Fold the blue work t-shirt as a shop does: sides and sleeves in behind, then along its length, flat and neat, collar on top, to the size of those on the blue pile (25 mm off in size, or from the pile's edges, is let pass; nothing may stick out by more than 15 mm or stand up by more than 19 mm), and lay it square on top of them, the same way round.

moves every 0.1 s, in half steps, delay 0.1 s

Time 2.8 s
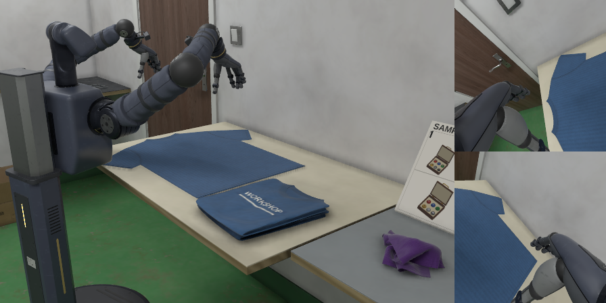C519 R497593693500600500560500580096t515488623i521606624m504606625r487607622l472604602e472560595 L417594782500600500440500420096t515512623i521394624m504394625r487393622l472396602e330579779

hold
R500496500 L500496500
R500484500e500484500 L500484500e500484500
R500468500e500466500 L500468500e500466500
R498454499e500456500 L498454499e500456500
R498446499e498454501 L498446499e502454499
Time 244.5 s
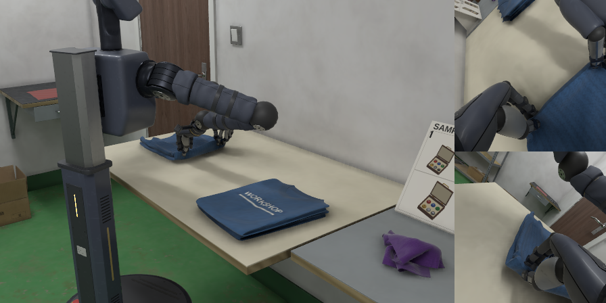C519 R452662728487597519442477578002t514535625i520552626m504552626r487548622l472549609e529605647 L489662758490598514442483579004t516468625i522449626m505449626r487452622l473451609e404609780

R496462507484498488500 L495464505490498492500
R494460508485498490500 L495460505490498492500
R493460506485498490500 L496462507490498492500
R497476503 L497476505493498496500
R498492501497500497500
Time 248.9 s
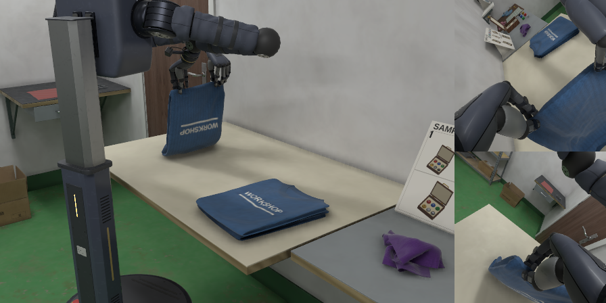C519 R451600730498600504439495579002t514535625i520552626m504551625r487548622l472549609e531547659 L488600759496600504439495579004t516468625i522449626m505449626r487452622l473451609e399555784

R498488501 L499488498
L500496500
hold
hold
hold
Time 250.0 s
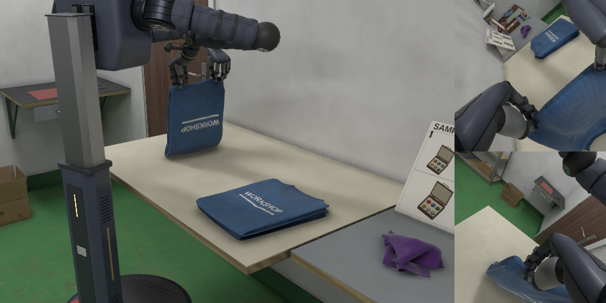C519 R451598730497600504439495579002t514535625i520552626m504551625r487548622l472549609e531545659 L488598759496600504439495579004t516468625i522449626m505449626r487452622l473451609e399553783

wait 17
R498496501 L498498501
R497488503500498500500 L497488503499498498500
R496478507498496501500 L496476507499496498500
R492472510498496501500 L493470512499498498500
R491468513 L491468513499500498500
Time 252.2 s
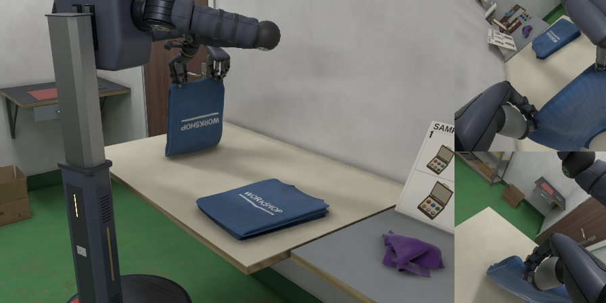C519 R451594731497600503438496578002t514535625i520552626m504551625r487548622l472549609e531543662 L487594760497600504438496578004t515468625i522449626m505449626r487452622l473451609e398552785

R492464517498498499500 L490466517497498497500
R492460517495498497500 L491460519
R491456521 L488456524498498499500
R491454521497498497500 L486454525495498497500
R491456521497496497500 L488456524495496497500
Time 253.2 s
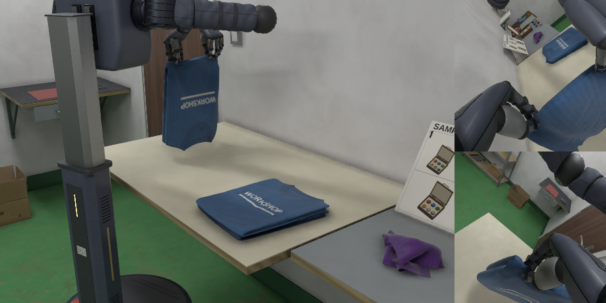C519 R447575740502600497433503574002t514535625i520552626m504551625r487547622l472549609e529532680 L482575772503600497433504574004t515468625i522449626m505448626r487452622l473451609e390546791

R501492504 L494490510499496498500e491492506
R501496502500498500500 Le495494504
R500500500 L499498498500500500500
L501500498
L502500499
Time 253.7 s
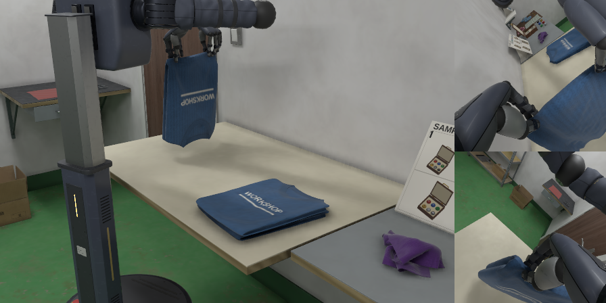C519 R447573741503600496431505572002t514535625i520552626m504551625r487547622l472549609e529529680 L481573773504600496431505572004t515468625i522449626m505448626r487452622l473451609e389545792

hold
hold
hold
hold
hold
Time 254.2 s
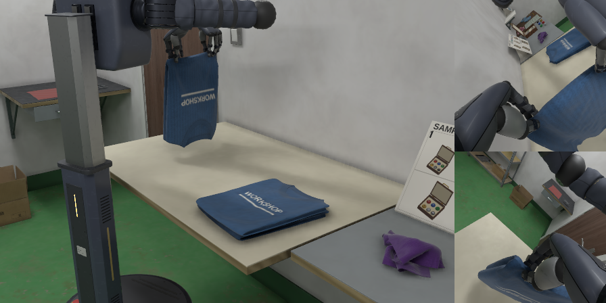C519 R447573741503600496431505572002t514535625i520552626m504551625r487547622l472549609e529530680 L481573773504600496431505572004t515468625i522449626m505448626r487452622l473451609e389545792

hold
hold
hold
hold
hold
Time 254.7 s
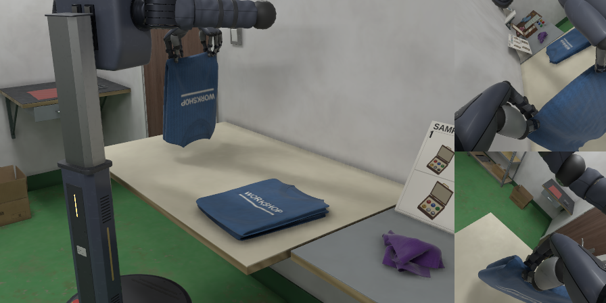C519 R447573741503600496431505572002t514535625i520552626m504551625r487547622l472549609e529530680 L481573773504600496431505572004t515468625i522449626m505448626r487452622l473451609e389545792

hold
hold
hold
R501494502499494498500 L496496509500494500500
R504490505498490499500 L495492518498490499500
R506490507498486499500 L492490523498488499500
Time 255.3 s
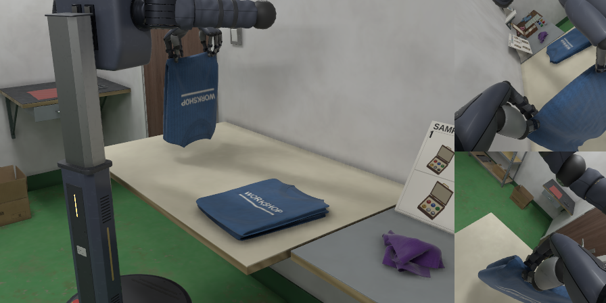C519 R448573741504600496429505570002t514535625i520552626m504551625r487547622l472549609e529529681 L481573775504600496429505570004t515468625i522449626m505448626r487452622l473451609e388545792

R506490507497484497500 L488492524498486499500
R508490506497484497500 L488492524497484497500
R510490506497482497500 L488492524497482497500
R512490507497480497500 L484490525497480497500
R513490509497480497500 L483490528499478496500
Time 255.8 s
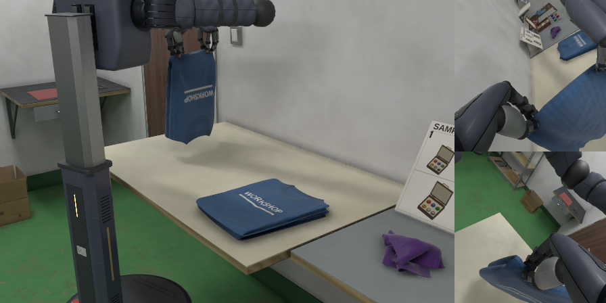C519 R450570743507600494419509558002t514535625i520552626m504551625r487547622l472549609e528527683 L478570781507600494419509558004t515468625i522449626m505448626r487452622l473451609e380546795

R515490508499478496500 L483490529499476496500
R517490508498476494500 L483490528496476495500
R517492508496474495500 L481490528496476495500e457496510
R517492510496474495500 L478490527498474494500
R519490509498474494500 L478490525498474494500
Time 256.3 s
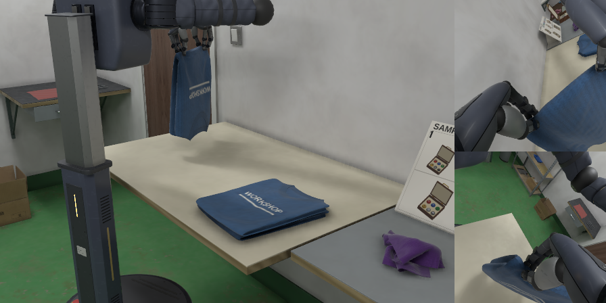C519 R455568746513599494408514538002t515535625i520552626m504551625r487547622l472549609e527527686 L473568789513599495409514538004t514467625i522449626m505448626r487452622l473451609e369545797

R521490509498474494500i500487495 L479492522498474494500
R521494509498474494500 L481494520498474494500
R523496508498474494500 L479494516498474494500
R522494506498474492500 L481494514498472494500
R523494508498472492500m500494497 L481494514498472494500
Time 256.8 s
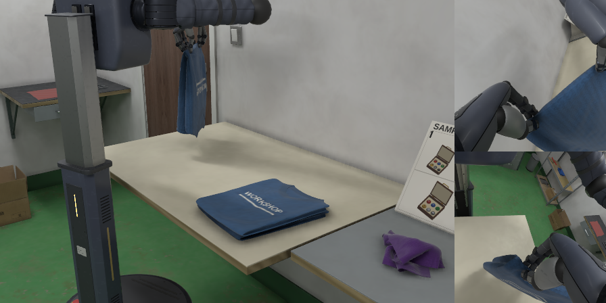C519 R462566748519598497403519514001t515535625i521551626m504551625r487547622l472549609e525526690 L468566795520598497403520513004t513467625i522449626m505448626r487451622l473451609e359546798

R525496508498472494500 L480496512501474496500
R525496510500472494500e496488509 L480496510501472496500
R525496510500472494500 L479496506500472494500
R527496509500472494500 L481496505500472494500
R525496510500472494500 L480498503501472496500
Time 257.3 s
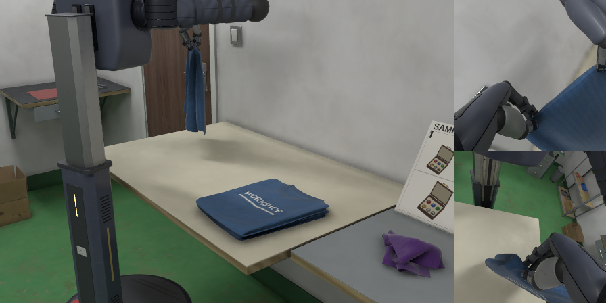C519 R469565751525597503404525487001t516535625i521552626m503551625r487547622l472549609e524524693 L463565798525597503404525487004t513467625i522449626m505448626r487451622l473451609e350547797

R524498510501474496500 L482498501501472496500
R524498510501474496500 L483498498501474496500
R523498508503476495500 L482498497501476496500
R521498509503478495500 L484500494501476496500
R519500507500478494500 L486500494503476497500
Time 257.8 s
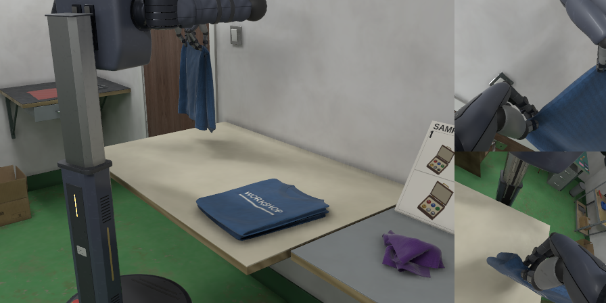C519 R476564754527596511411529464001t516535625i521552626m503550625r487547622l472549609e522524696 L458564798528595511412530464004t512467625i522450626m505448626r487451622l473451609e346550796

R517500508501478496500 L486500494503478497500
R517500510503478495500 L485500492501480498500
R517500510503480495500 L487500491501480498500
R515500508501482498500 L489500491501480498500
R512500505501484498500t501521492 L490500492501484498500
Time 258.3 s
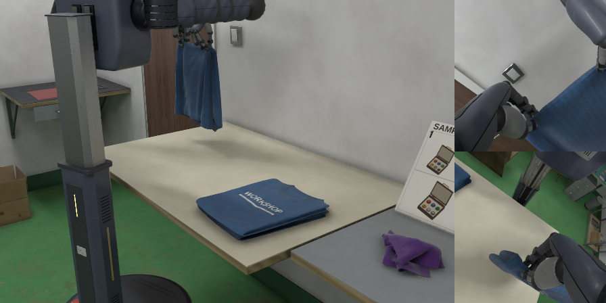C519 R480564758528594518422533448001t516535625i521552626m503550625r487547622l472549609e521523698 L454564796528594518422533447004t512467625i522450626m505448626r487451622l473451609e347553795

R510500506501486498500 L492500494502486499500
R507498504500488500500 L492500494500488500500e507498502
R505498503500490500500 L494498493500492500500
R503500503500494500500 L495498495500494500500
R503500503500496500500 L497500497500494500500
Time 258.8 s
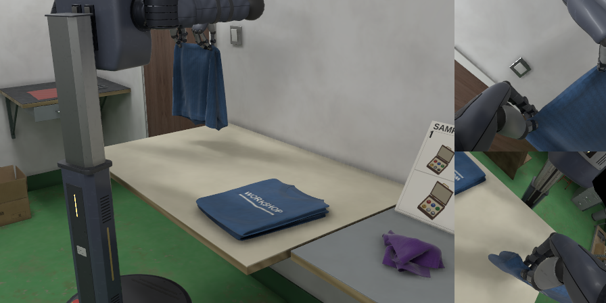C519 R483564759526594522429534439001t516535625i521552626m503550625r487547622l472549609e521523699 L452564795526594522429534439004t512467625i522450626m505448626r487451622l473451609e349553795

hold
hold
hold
hold
L498498499
R501498498
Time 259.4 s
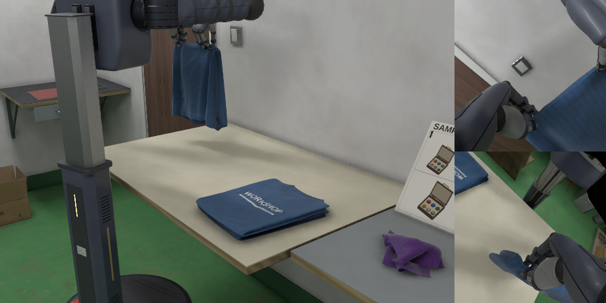C519 R483564759526594522430534438001t517535625i521552626m503550625r487547622l472549609e520523699 L452565795526594522430534437004t511467625i522450626m505448626r487451622l473451609e349553795

hold
hold
hold
hold
hold
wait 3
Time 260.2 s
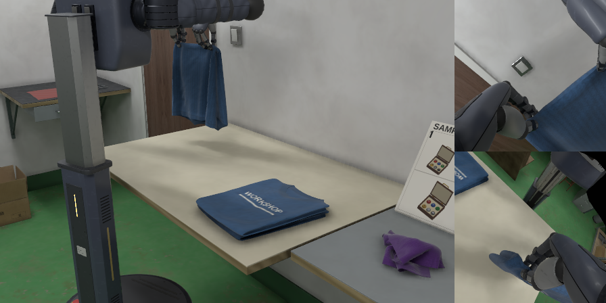C519 R483564759526594522429534438001t516535625i521552626m503550625r487547622l472549609e521523699 L452564795526594523430534437004t512467625i522450626m505448626r487451622l473451609e349553795

hold
B500500501
B499500505
B496500514
B494500525
B492500536
R494498500 B489500544
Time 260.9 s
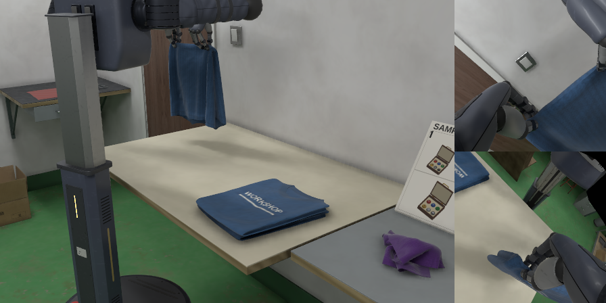C519 R476564763524594524434534433001t517535625i521552626m503550625r487547622l472549609e517523706 L442565796524594524434534433004t511467625i522450626m505448626r487451622l473451609e340553789

R494498500499498498500 L494498500 B487499552
R496498499e501492498 Li498512495 B486499560
B484499566
B483499570
L497500497 B482499574
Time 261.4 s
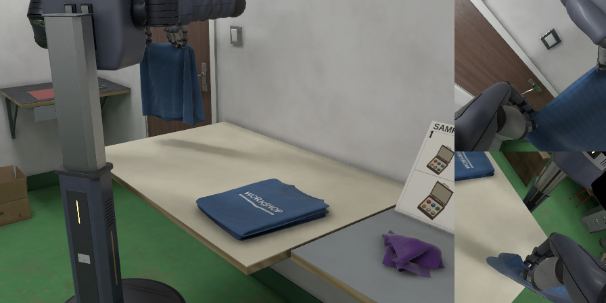C519 R448564773518594529452534419001t517535625i521552626m503550625r487547622l472549609e502522726 L407565797518594529452534419004t511467625i521450626m505448626r487451622l473451609e309553766

B481499577
L499498498 B480499579
B481499579
B481498577
B482499575
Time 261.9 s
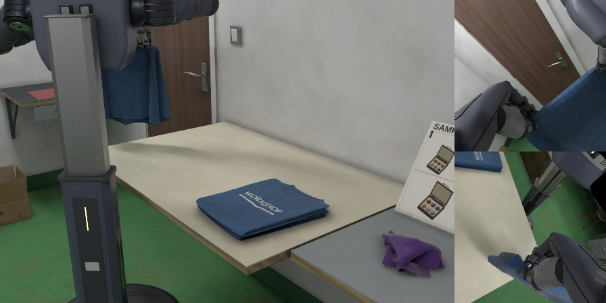C519 R410564774509594533479534408001t517535625i521552626m503550625r487547622l472549609e476522746 L364564785508594533478534409004t511467625i521450626m505448626r487451622l473451609e280553726

B483499570
B484499565
B485499559
B488499551
B490499542
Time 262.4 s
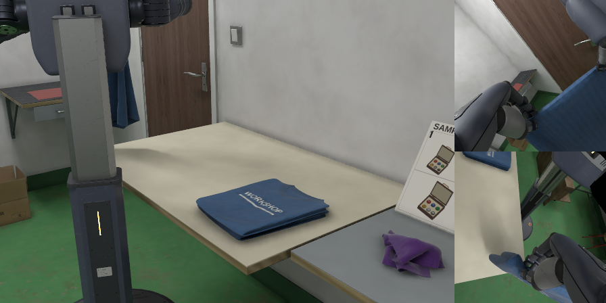C519 R381564767501594534501534406001t517535625i521552626m503550625r487547622l472549609e452522756 L334564767500594534501534406004t511467625i521450626m505448626r487451622l473451609e267553690

L503500503 B492499533
R505500503 B494499524
B496500514
R504500501 L502500501 B498500505
B494500500
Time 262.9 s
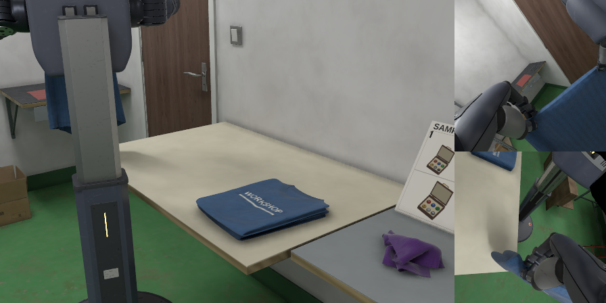C519 R373564763498594534509534407001t517535625i521552626m503550625r487547622l472549609e444522758 L326564759497594534508534406004t510467625i521450626m505448626r487451622l473451609e264553677

L502500501 B487500499
B478500499
B469500499
B461500499
B454500499
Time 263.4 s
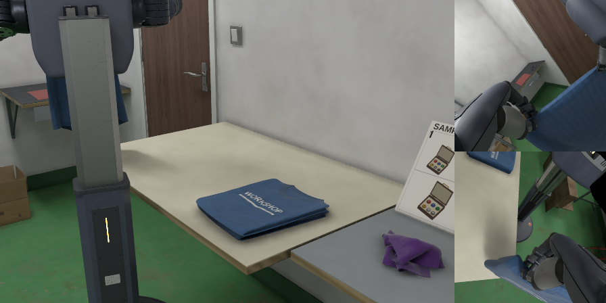C519 R377564751498594534509534406001t517535624i521552626m503550625r487547622l472549609e448522745 L330565747498594534508534406004t510467625i521450626m505448626r487451622l473451609e269553665

B449500500
B444500500
L499498498 B439500500
R501498498 B435500500
B433500500
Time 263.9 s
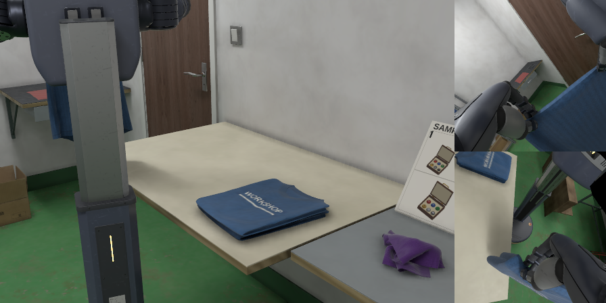C519 R388564721498594534509534406001t517535624i521552626m503550625r487547622l472549609e459522714 L341565717497594534508534406004t510467625i521450626m505448626r487451622l473451609e279553634

B431500500
B431500500
B432500500
B434500500
B437500500
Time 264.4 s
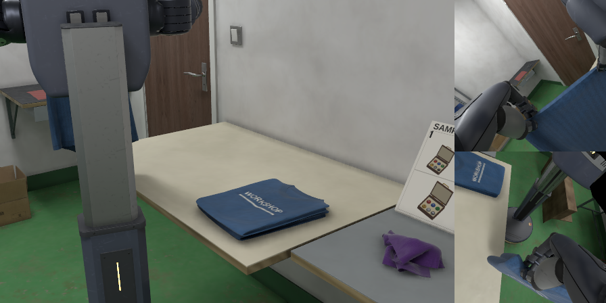C519 R400564684498594534509534406001t517535624i521552626m503550625r487547622l472549609e471522678 L353564680497594534508534406004t510467625i521450626m505448626r487451622l473451609e292553598

B441500500
B446500500
B452500500
B459500500
B466500500
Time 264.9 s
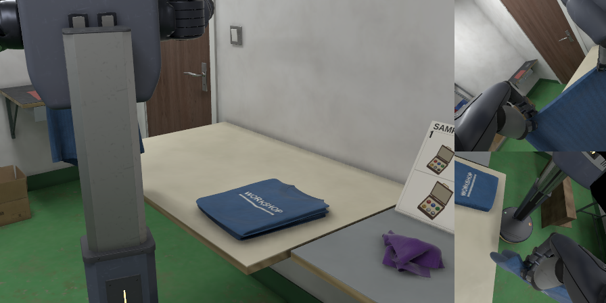C519 R410564657498594534509535407001t517535624i521552626m503550625r487547622l472549609e480522651 L362564653497594534508535407004t510467625i521450626m505448626r487451622l473451609e301553571

B474500500
B482500500
B491500500
B498500498
B501500492
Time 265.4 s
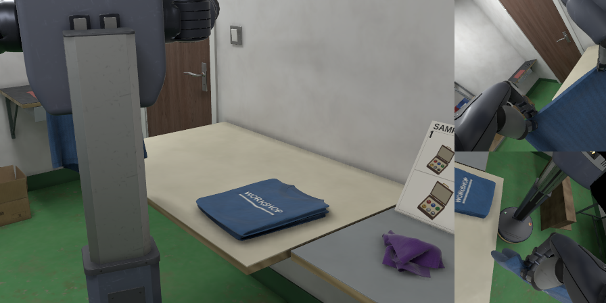C519 R413564649498594534508535407001t517535624i521552626m503550625r487547622l472549609e483522643 L365564645497594534508535406004t510467625i521450626m505448626r487451622l473451609e304553563

B500500483
B500500473
R507498496501502502500 L505496496 B500500464
B500500456
B500500449
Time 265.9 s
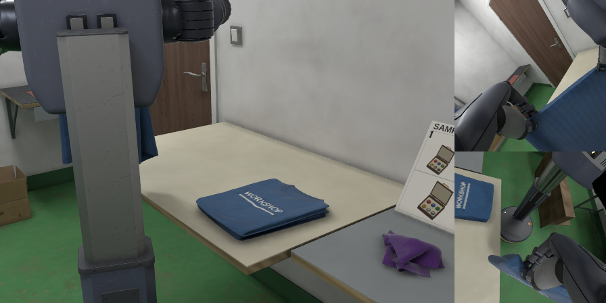C519 R427564650501594534497534406001t517535625i521552626m503550625r487547622l472549609e496522636 L379564652501594534497534406004t511467625i521450626m505448626r487451622l473451609e309553578

L502500501 B500500443
B500500437
B500500431
R503498497 B500500426
L503498497 B500500423
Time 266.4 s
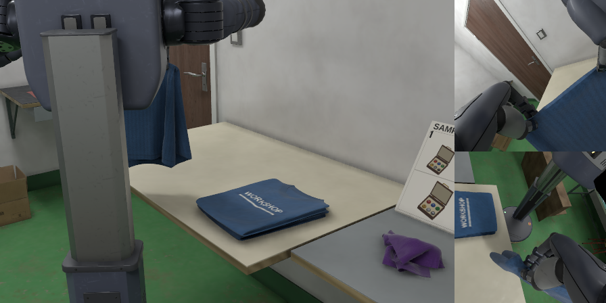C519 R458564647510594533474534410001t517535624i521552626m503550625r487547622l472549609e522522616 L412564661510594533474534410004t511467625i521450626m505448626r487451622l473451609e326553606

B500500422
B500500421
B500500420
B500500420
B500500423
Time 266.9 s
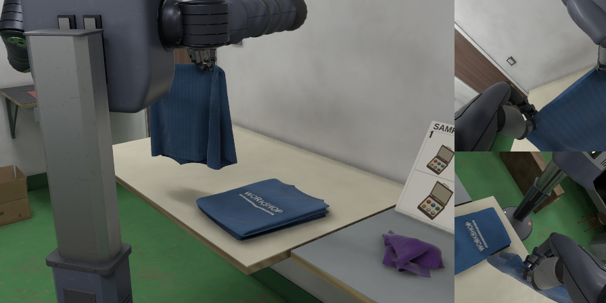C519 R493564633519594528447534422001t516535624i521552626m503550625r487547622l472549609e545522584 L454564659519594528448534422004t512467625i521449626m505448626r487451622l473451609e355553634

B500500426
B500500430
B500500435
B500500442
B500500449
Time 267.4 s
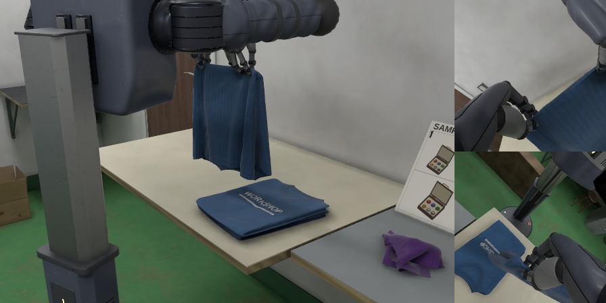C519 R519564613526594522429534438001t516535624i521552626m503550625r487547621l472549609e556522552 L488564648526594522429534438004t513467625i521449626m505448626r487451622l473451609e385553649

B500500456
B500500463
L496500501 B500500472
R496498501 B500500481
B500500490
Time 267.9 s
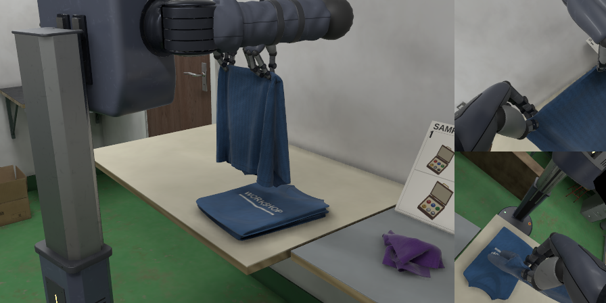C519 R529564600529594519422534448001t516535624i521552626m503550625r487547621l472549609e558522535 L503564640528594519422534448004t513467625i521449626m505448626r487452622l473451609e401553654

R497498503 L497498503
hold
hold
hold
hold
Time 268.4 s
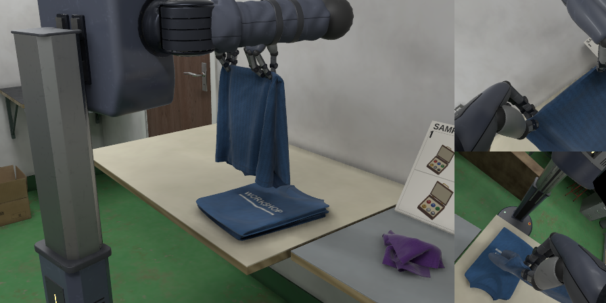C519 R529564600529594519421534448001t516535624i521552626m503550625r487547621l472549609e558522535 L503564640529594519422534448004t513467625i521449626m505448626r487452622l473451609e402553654

hold
hold
hold
hold
hold
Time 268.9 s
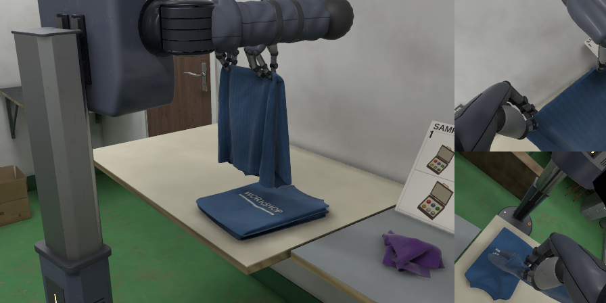C519 R529564600529594519421534448001t516535624i521552626m503550625r487547621l472549609e558522535 L503564640529594519422534448004t513467625i521449626m505448626r487452622l473451609e402553654

hold
hold
hold
hold
hold
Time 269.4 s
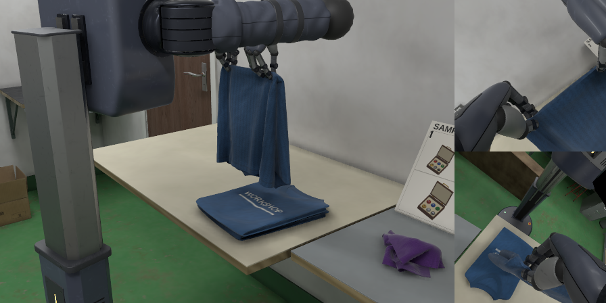C519 R529564600529594519421534448001t516535624i521552626m503550625r487547621l472549609e558522535 L503564640529594519422534448004t513467625i521449626m505448626r487452622l473451609e402553654

hold
hold
hold
hold
hold
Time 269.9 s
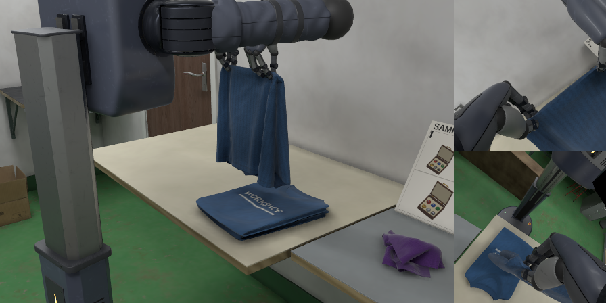C519 R529564600529594519421534449001t516535624i521552626m503550625r487547621l472549609e558522535 L503564640529594519422534448004t513467625i521449626m505448626r487452622l473451609e402553654

hold
hold
hold
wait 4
R507500502 L507500502
R516502504 L514498505502500499500
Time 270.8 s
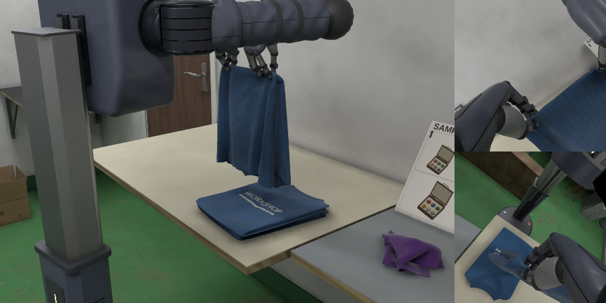C519 R530564600529594519421534449001t516535624i521552626m503550625r487547621l472549609e558522535 L504564640529594519422534448004t513467625i521449626m505448626r487452622l473451609e402553654

R522502506 L521498507
R527500509501498498500 L527500507
R532500512 L534502511501500498500
R539502514 L539502514
R549502520501500498500 L546502518501500498500
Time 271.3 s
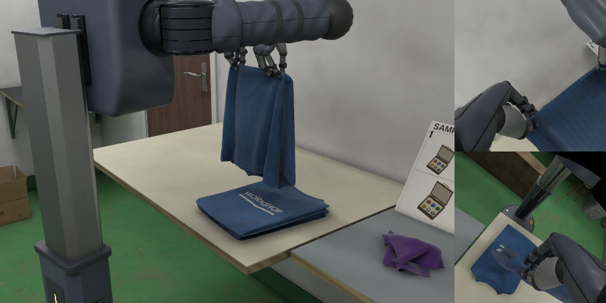C519 R538565604529594520422535448001t516535624i521552626m503550625r488547621l472549609e558522536 L512565643530593520422536448004t513467625i521449626m505448626r487452622l473451609e409554654

R556502522503500495500 L554502523501498498500
R561502525503498495500 L558502523503498497500
R563504526 L560502523503500495500
R561504525503500497500 L558504523503498495500e539496491
R554504523503500495500 L554504525503498495500e537494492
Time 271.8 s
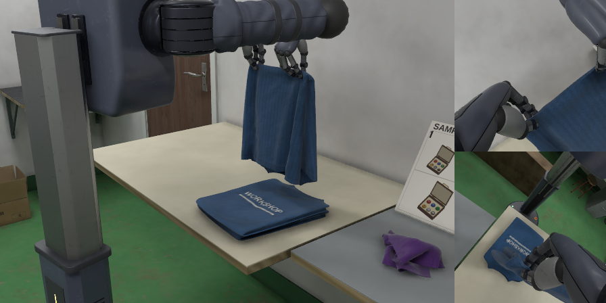C519 R555566611532592522424538448001t516535624i521552626m503550625r488547621l472549609e556522540 L528566649532592522424539448004t513467625i521449626m505448626r487452622l473451609e420554651

R549504522503498495500 L549504522
R549506520 L547506520501500498500
R549510522501500498500 L545510521503498497500
R548512522503500495500 L545512521503498495500
R543512521 L543514519
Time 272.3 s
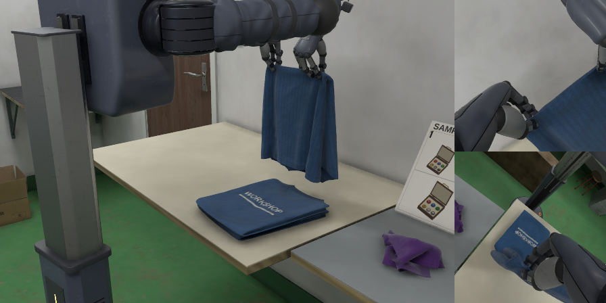C519 R569568617534591524425541448001t516535624i521552626m503550625r488547621l472549609e551521547 L542568656534591524425542448004t513467625i521449626m505448626r487452622l473451609e430554648

R540512518501498498500 L538514519501500498500
R533514516501498498500 L531512516503500497500
R526514512503500495500 L526512512
R519514509 L519514507501500498500
R517514508501500498500 L514514506
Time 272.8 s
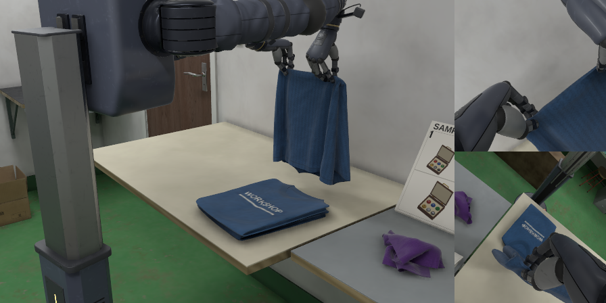C519 R578572621536590525426544448001t516535624i521552626m503550625r488547621l472549609e545522555 L551572660536590525426544449004t513467625i521449626m505448626r487452622l473451609e436554645

R512514507 L512514505501500498500
R509514504501500498500 L510516506e505502496
R505516503 L505516505e503502497
R505514503 L502512501501498498500e501504498
R502508501 L502508499e499504498
